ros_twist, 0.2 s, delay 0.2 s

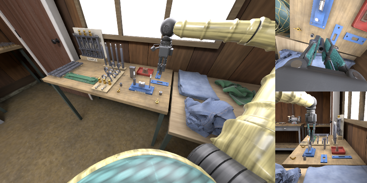R 613 -401 205, 0 0 -100, 76 -65 0, 17. Base. Head -21 42. Camera 128 -32 514, 69 -27 -67, -37 -93 0

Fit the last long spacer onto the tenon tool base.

twist: {linear: {x: 0.019, y: 0.111, z: 0.007}, angular: {x: 0.00, y: 0.00, z: 0.00}}
gripper: {position: 0.007}
cmd_vel: {linear: {x: 0.000, y: 0.000}, angular: {z: 0.00}}
head: {pan: 0.00, tilt: 0.00}
